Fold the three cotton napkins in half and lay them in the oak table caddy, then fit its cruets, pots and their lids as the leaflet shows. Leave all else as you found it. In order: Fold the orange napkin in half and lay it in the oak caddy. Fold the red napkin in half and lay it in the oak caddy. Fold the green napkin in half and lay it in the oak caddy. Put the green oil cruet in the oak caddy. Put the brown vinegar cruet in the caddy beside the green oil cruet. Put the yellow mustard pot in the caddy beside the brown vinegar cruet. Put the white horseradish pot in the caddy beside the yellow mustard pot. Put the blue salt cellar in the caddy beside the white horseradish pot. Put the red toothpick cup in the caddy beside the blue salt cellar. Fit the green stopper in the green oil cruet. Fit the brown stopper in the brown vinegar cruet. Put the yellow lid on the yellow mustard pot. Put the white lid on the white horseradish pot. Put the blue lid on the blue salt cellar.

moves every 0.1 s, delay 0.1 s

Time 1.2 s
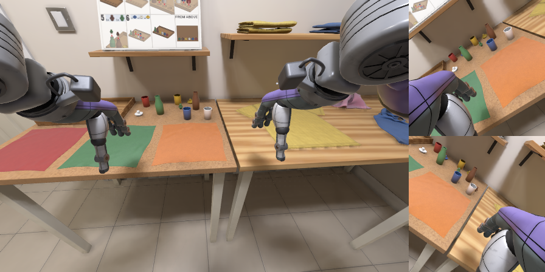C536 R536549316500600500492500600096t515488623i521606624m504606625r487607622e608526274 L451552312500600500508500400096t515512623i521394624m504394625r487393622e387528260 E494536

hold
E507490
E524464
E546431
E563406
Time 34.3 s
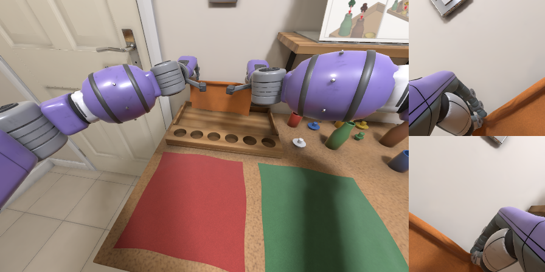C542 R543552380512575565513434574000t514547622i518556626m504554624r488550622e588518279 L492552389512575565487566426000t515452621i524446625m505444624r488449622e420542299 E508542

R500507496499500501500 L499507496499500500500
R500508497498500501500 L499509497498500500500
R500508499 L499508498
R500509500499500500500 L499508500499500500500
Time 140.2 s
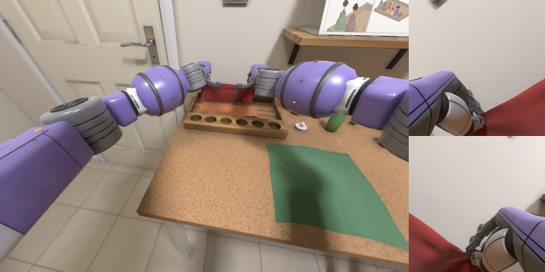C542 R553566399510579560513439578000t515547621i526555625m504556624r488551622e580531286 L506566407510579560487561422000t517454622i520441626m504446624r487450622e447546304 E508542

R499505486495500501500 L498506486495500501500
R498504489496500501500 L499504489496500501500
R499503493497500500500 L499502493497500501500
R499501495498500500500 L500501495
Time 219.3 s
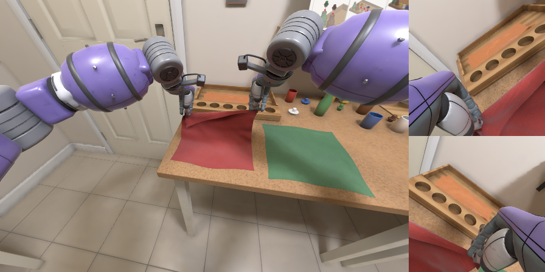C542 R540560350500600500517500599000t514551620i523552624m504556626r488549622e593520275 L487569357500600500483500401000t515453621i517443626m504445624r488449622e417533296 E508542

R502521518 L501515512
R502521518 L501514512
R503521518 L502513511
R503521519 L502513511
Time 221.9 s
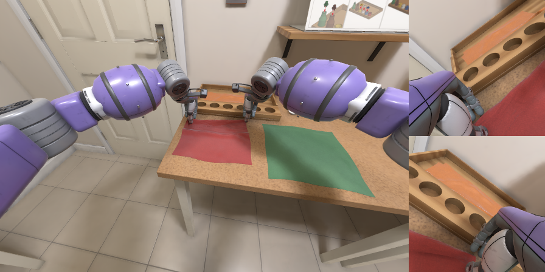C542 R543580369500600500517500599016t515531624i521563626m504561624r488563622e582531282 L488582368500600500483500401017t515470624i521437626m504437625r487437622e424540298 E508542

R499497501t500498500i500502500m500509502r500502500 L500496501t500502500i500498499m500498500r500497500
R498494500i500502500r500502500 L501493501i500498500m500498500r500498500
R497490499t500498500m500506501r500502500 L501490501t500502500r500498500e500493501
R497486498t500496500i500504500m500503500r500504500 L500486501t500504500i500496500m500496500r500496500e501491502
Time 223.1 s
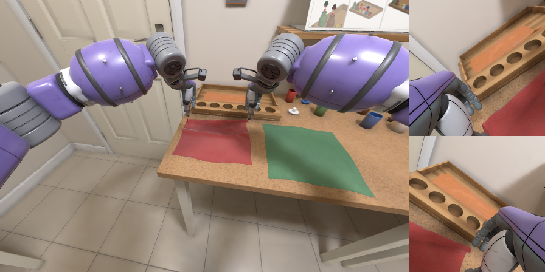C542 R540566356500600501517499599040t515519625i521574626m504574626r488575622e588524278 L487567362500600500483500401040t515481624i521425626m504426625r487425622e420533298 E508542

R498497491i500503500 L499496494
R499499496
hold
L500500500
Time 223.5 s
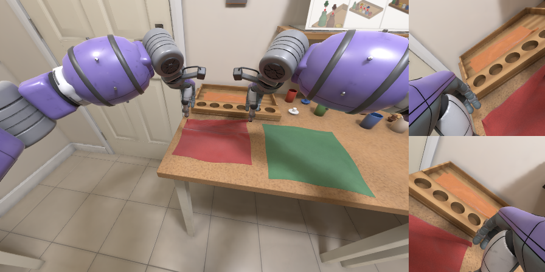C542 R539565352500600500517500599047t515516624i521578626m504578626r487578622e591523276 L487565359500600500483500401046t514484624i521423626m504423625r487422622e419532297 E508542

hold
Rr500501500
R499501498 L501501498
R497503495t500499500i500501500m500501500r500502500 L502504495i500499500m500499500
R495507491 L503507491
R492511488t500498500i500502500m500502500r500502500e503501498 L504511488
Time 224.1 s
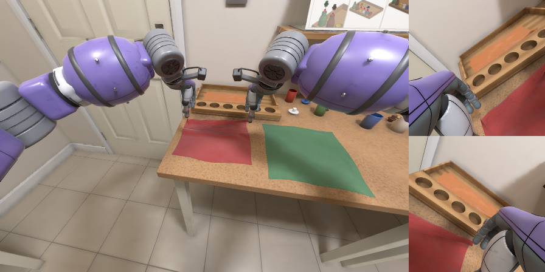C542 R539566351500600500517500599047t515516624i521578626m504578626r487579622e591523276 L487566358500600500483500401046t514484624i521423626m504423625r487422622e418532297 E508542

R490516486 L505516485
R490520486 L505520484
R493523489 L504522488e496507497
R496523493i500501500 L502524493
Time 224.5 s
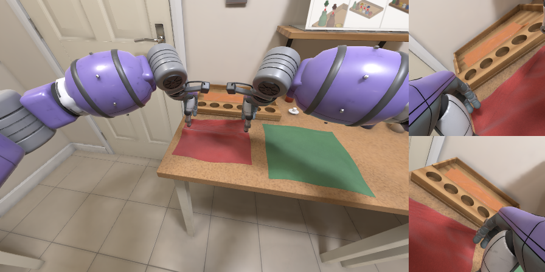C542 R535572346500600500517500599051t514514624i521580626m504580626r487580622e592525276 L489572352500600500483500401047t514484624i521422626m504422625r487422622e417536296 E508542

R498521497 L501521497
R499518499 L501518499
R500513500 L500512500
R500508500 L500508500
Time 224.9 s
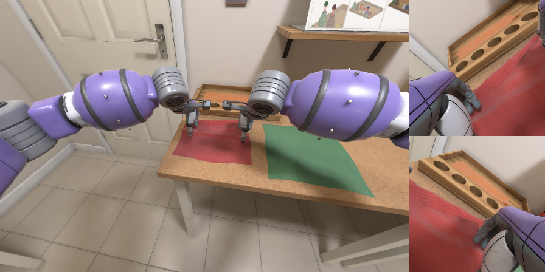C542 R534581344500600500517500599051t514514624i521580626m504580626r487580622e592530276 L490581350500600500483500401047t514484624i521422626m504422625r487422622e416539295 E508542

R500503500
L500501500
hold
hold
hold
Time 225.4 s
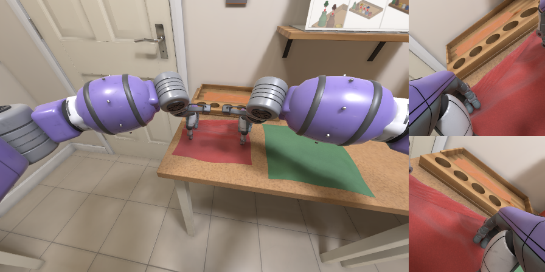C542 R534583344500600500517500599052t514514624i521580626m504580626r487580622e592531276 L490583350500600500483500401047t514484624i521422626m504422625r487422622e416540295 E508542

R500501500 L500501500
R500502500 L500502500
R500503500 L500503499
R500504500 L500504499
R500504500 L500504499
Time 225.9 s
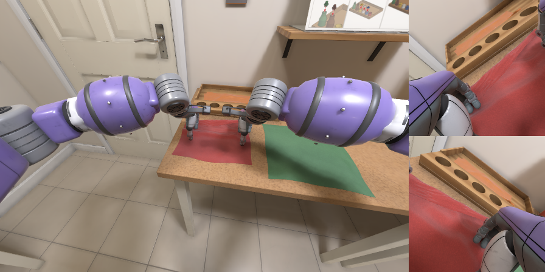C542 R534584344500600500517500599052t514514624i521580626m504580626r487580622e592531276 L490584350500600500483500401047t514484624i521422626m504422625r487422622e416541295 E508542

hold
R500502500 L500502500
hold
Li501500500
Rt501499500 L500502500499500500500t501500500
Lm501500500
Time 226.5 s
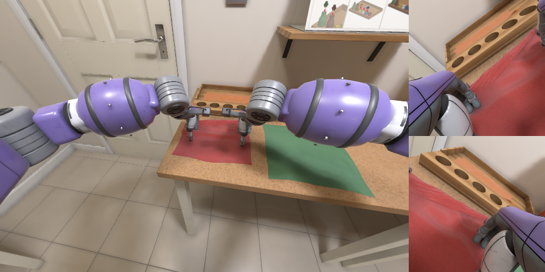C542 R534585344500600500517500599052t514514624i521580626m504580625r487580622e592532276 L490585350500600500483500401047t515484624i521422626m504422625r487422622e416541295 E508542

hold
Rt501500500i500499500r500498500 Lr500502500
Rt501505500i500497500m500499500r500494500 Lt500495500i500503500m500501500r500506500
Rt501510499i500495499m500497499 Lt500490499i500505500m500502500
Rt501511499i500494499 Lt500489498i500506499m500503499
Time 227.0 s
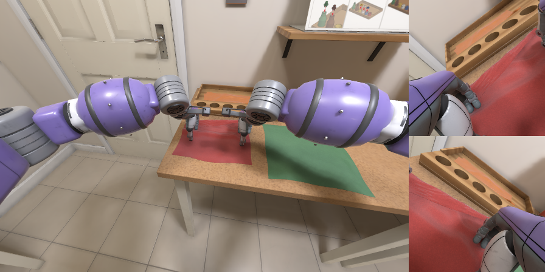C542 R534585344500600500517500599050t515515624i521579626m504580625r487577622e592532276 L490585350500600500483500401045t515483624i521422625m504422625r487425622e416541295 E508542

R500502500t501511498i500493499m500496499r500497500 Lt501490498i500508499m500504499r500503500
Rt500509499m500496500r500497500 Lt500505501i500501500m500502500r500497500
Ri500496500m500496500r500496500 Lt500506502i500501501r500498500
Rm500496500r500496500 Lm500501501
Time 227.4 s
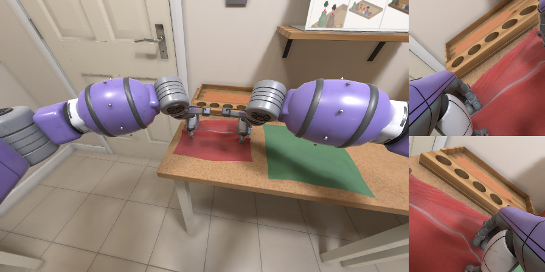C542 R534585344500600500517500599033t516526623i521573625m504575624r487573622e592532276 L490585350500600500483500401034t516476624i521427625m504426625r487427622e416541295 E508542

Rr500496500 Lt499500500i500502500r500502500
Rt500499500i500497500m500497500r500497500 Lt500496499r500506500
Rt500501500i500496500r500497500 Lt500490498i500506499m500502499
Rt500502500m500498501 Lt501485497i500509498m500504499
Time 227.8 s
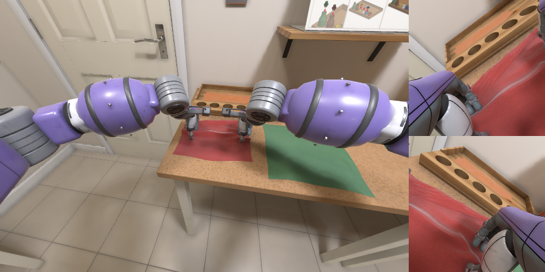C542 R534585344500600500517500599029t515528623i521572625m504571624r487568622e592532276 L490585350500600500483500401035t515477624i521428625m504426625r487430622e416541295 E508542

Rt500504499i500495499m500498500 Lt502480494i500512497m500506498
Rt501508499i499492499m500496500r500499500 Lt502481494i499512497m500506499r500502500
Rr500498500 Lt499510503i500497502m500502501r500500499
Rt500503500i500497500 Lt499509504i500496502m500499501r500503500
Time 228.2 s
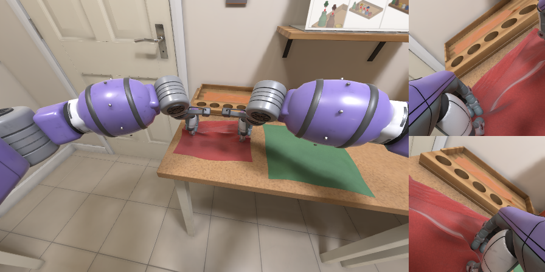C542 R534585344500600500517500599019t516533622i521565624m504569624r487566622e592532276 L490585350500600500483500401004t517456618i521440622m504432624r487433622e416541295 E508542

Ri500499500m500497500r500496500 Lt499503502i500500501m500501501r500504500
Rt499498501 Lt499506502i500496501r500501500
Rt499499500r500497500 Lt499505501i500498501r500501500
Rt500501500i500498500m500497500 Lt500504502m500499501r500502500
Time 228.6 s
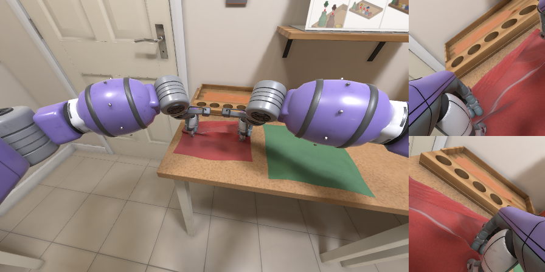C542 R534585344500600500517500599016t516534623i521563624m504566624r488562622e592532276 L490585350500600500483500401016t515467623i521437624m504433625r487435622e416541295 E508542

Rt500504499i500497500r500499500 Lt501495499i500502500m499500500r500503500
Rt501509498i500495499m500496500r500499500 Lt501487496i500505498m500502499
Rt501512496i500493498m500495499r500498500 Lt502480493i500510497m500505498r500502500
Rt501512496i500492498m500495499 Lt502482493i500510497m500506498
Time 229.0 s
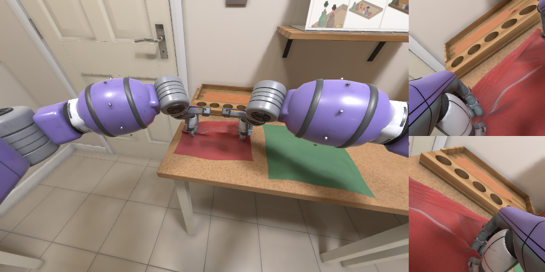C542 R534585344500600500517500599007t516540621i521559624m504563624r488561622e592532276 L490585350500600500483500401009t516461622i521440624m504434624r487438622e416541295 E508542

Rt501511496i500492498m500494499r500498500 Lt502485493i500509497m500506498
Rr500498500 Lt502485493i500511496m500505499r500501500
Rt501513495i499490497m500495499r500497500 Lt502484492i499512496m500504499r500502500
Rr500497500 Lt502483492i499513495m500504499
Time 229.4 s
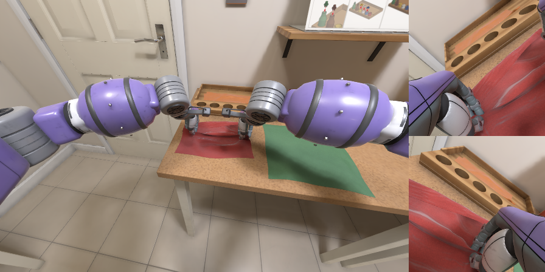C542 R534585344500600500517500599000t516544621i521558624m504558624r488558622e592532276 L490585350500600500483500401000t516454620i521442623m504439623r487439622e416541295 E508542

Rt501515493i499488495m501495498r500497500 Lt502483492i499514495m500504499r500502500
Rt502516493i500487495 Lt502482491m500504499r500502500
Rt502518491i500485494m501495498r500498500 Lt503482491i499515494r500502500
Rt502520490i500484494m500494498 Li499516494m500503500r500502500
Rt502520490 Lt503482491r500502500
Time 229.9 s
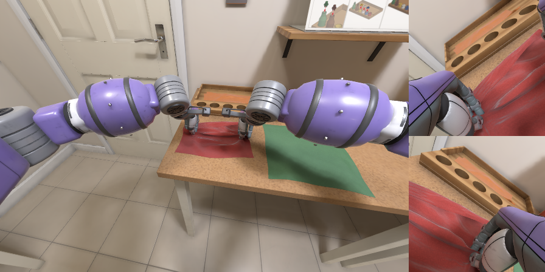C542 R534585344500600500517500599000t517545621i521558624m505556623r488555622e592532276 L490585350500600500483500401000t515453620i521441624m504443622r487442622e416541295 E508542

Ri499483493r500499500 Lt503482491
Rt502521489m500495498r500499500 Lt503481491i498517494m501503499r500502500
Ri498482493r500498500 L500501500m501504499
Lt503481490i498518493
Rm501495498 Lt503480489i498519492m500505498r500501500
Rt502521489 Lr500501500
Rr500499500 L500501500
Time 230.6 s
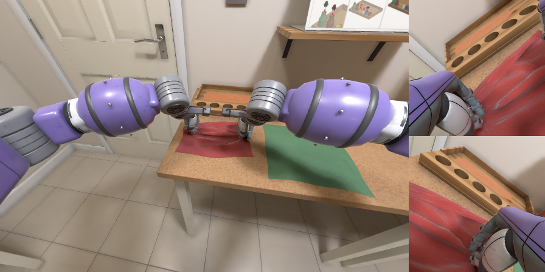C542 R534585344500600500517500599000t517546621i524556625m504553623r488552622e592532276 L490585350500600500483500401000t516452621i522442625m504443623r487445622e416541295 E508542

R499499500t502522489 L500499500r500501500
R499496500 L500496500
R499491500 L501491500
R499485500m500494498 L501485499
R499480500i496482492 L501480500
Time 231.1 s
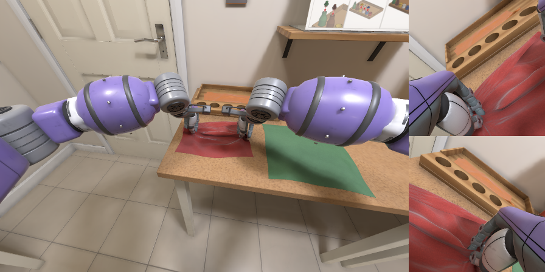C542 R534583344500600500517500599000t517546621i524557625m505553623r488551622e592531276 L490583350500600499483499401000t515452620i522442625m504443623r487446622e416541295 E508542

R499478500 L501477501
R499478500r500499500 L501478501e502486503
R499477500t502522489m500494497 L500476501
R499477500 L500476501
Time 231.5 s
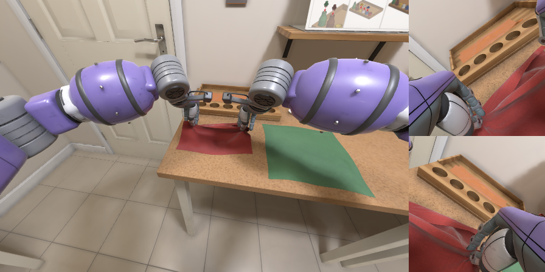C542 R533574344500600500517500599000t517547621i526556625m504553624r488551622e592526276 L490574350500600500483500401000t515452620i522443625m504443623r487446622e417536296 E508542

R500476501m500493497 L500477501
R500477500i494482493 L501477502
R500477500r500499500 L501478502
R500477501t502522488 L500477502
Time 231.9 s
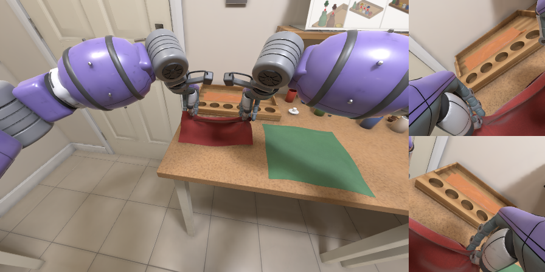C542 R533564344500600500517500599000t517548621i526556625m504553624r488550622e591522276 L490564350500600500483500401000t514452620i522443625m504443623r487446622e418531297 E508542

R500477501i494481492m501493497 L500477502
R500477501r500499500 L501477503
R501477502t503523488 L501477503e503487501
R501478503m501492496 L500478503e504485501
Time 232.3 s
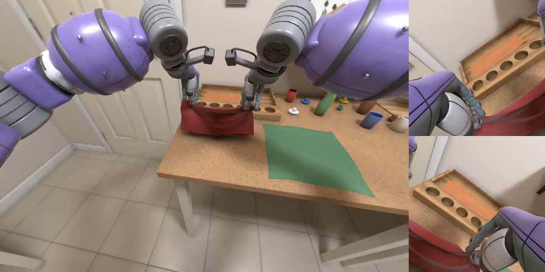C542 R533554344500600500517500599000t517547622i527555626m504552624r488549622e590517276 L491554351500600500483500401000t514452620i522443625m504443624r487446622e420527297 E508542

R500479503 L500479504
R500482503 L501482503
R500487502 L500487502
R501491502 L500491502
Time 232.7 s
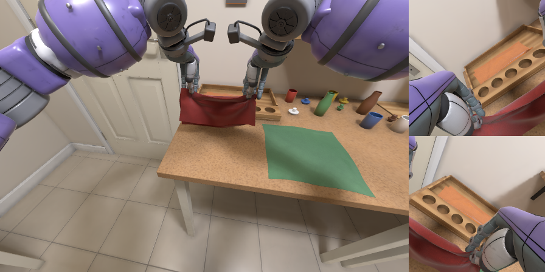C542 R533545346500600500517500599000t517547622i527555626m504553625r488549622e589513276 L491545353500600499483499401000t514452620i522443625m504443624r487446622e422522298 E508542

R500495501 L500495501
hold
hold
hold
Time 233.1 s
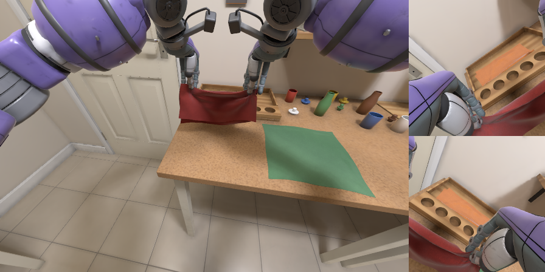C542 R533543346500600500517500599000t517547622i527555626m504553625r488549622e588511276 L491543353500600500483500401000t514452620i522443625m504443624r487446622e423520298 E508542

hold
hold
hold
hold
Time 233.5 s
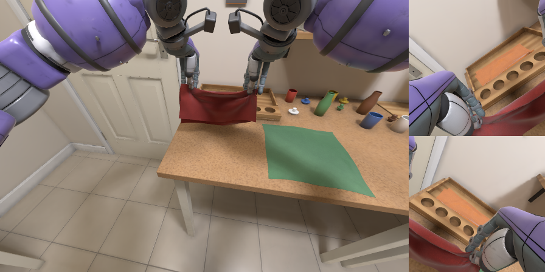C542 R533543346500600500517500599000t517547622i527555626m504553625r488549622e588511276 L491543353500600500483500401000t514452620i522443625m504443624r487446622e423520298 E508542

hold
hold
hold
hold
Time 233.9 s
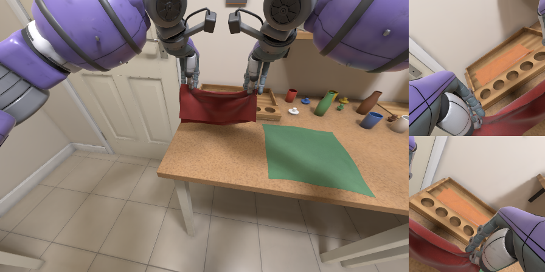C542 R533543346500600500517500599000t517547622i527555626m504553625r488549622e588511276 L491543353500600500483500401000t514452620i522443625m504443624r487446622e423520298 E508542

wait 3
R500502501 L500501501
R501505503 L501504503
R501509505 L501509505
R501513506 L501513507
R501514506 L501514507
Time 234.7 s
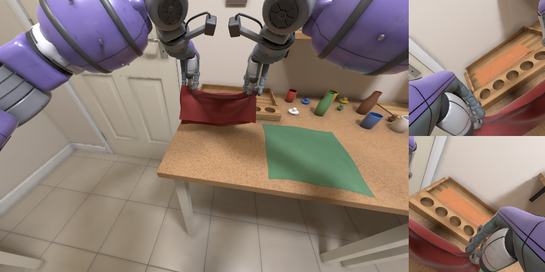C542 R534545347500600500517500599000t517547622i527555626m504553625r488549622e588513277 L491545354500600499483500401000t514452620i522443625m504443624r487446622e423521298 E508542

R501514506 L501514507
R500510505 L500511505
R500507503 L500507503
R500503502 L500503502
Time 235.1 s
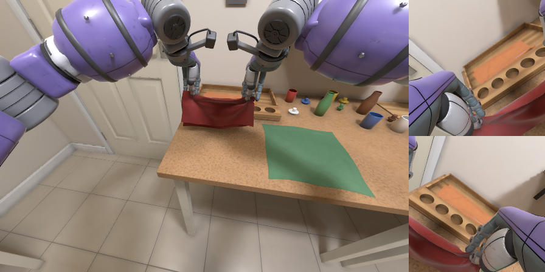C542 R534550350500600500517500599000t517547622i527555626m504553625r488549622e587515277 L491550357500600499483499401000t514452620i522443625m504443624r487446622e423524299 E508542

hold
hold
hold
B502500500
B509498500
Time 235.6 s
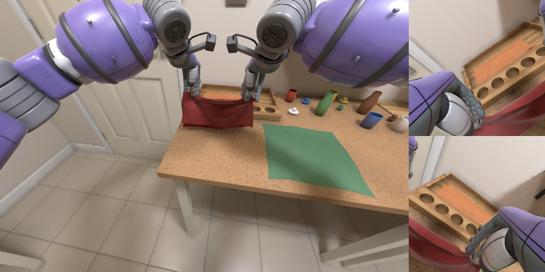C542 R534551350500600500517500599000t517547622i527555626m504553625r488549622e587516278 L491551358500600500483500401000t514452620i522443625m504443624r487446622e424525299 E508542

B522496500
B537494500
B549492500
B556490500
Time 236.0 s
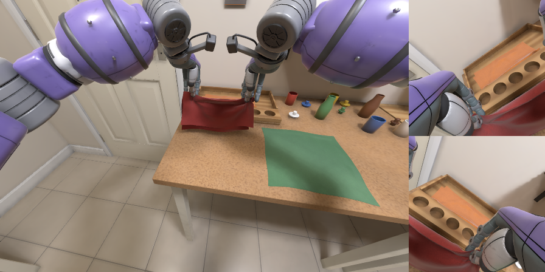C542 R537554353500600500517499599000t517547622i527555626m504553625r488549622e590519281 L494554361500600500483500401000t514452620i522443625m504443624r487446622e426528302 E508542

B559489500
B558489500
B552491500
B540493500
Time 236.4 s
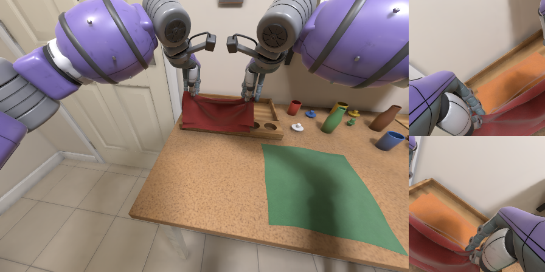C542 R535552357500600500517500599000t517547622i527555626m504553625r488549622e589517284 L493552364500600500483500401000t514452620i522443625m504443624r487446622e425526305 E508542

R499498497500500500500 B527495500
R499498497 B512498500
hold
hold
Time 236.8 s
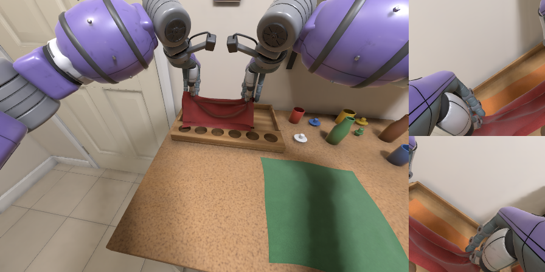C542 R534552352500600499516501599000t517547622i527555626m504553625r488549622e588517280 L492552360500600499484499401000t514452620i522443625m504443624r487446622e424526300 E508542

hold
hold
hold
hold
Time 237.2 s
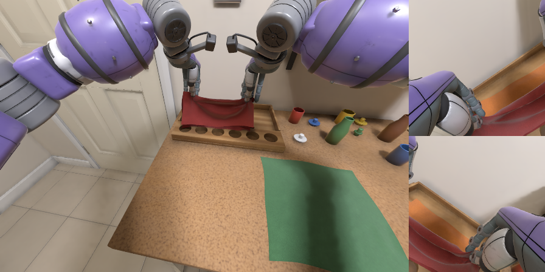C542 R533552351500600500517500599000t517547622i527555626m504553625r488549622e586517278 L491552359500600500483500401000t514452620i522443625m504443624r487446622e423526300 E508542

hold
hold
hold
hold
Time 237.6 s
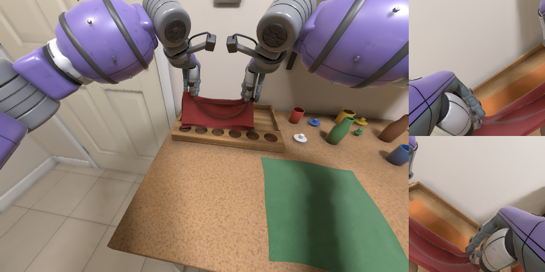C542 R534552352500600500516500599000t517547622i527555626m504553625r488549622e588517280 L492552359500600500484500401000t514452620i522443625m504443624r487446622e424526300 E508542

hold
hold
hold
hold
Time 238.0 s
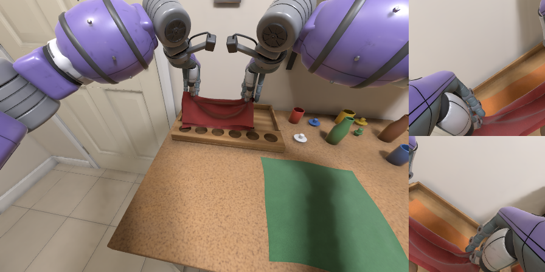C542 R534552352500600500516500599000t517547622i527555626m504553625r488549622e588517280 L492552359500600500484500401000t514452620i522443625m504443624r487446622e424526300 E508542

hold
hold
hold
hold
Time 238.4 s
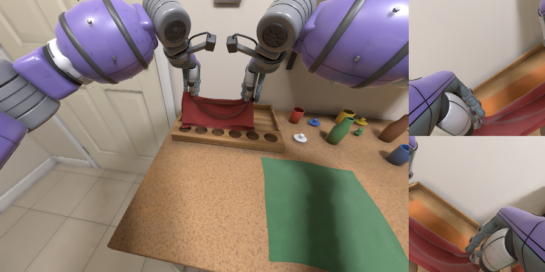C542 R534552352500600500516500599000t517547622i527555626m504553625r488549622e588517280 L492552359500600500484500401000t514452620i522443625m504443624r487446622e424526300 E508542

R500500501 L500500501
R500500503 L500500503
R501501506 L501501506
R501502509501500500500 L501502509501500500500
R502502513 L502503512
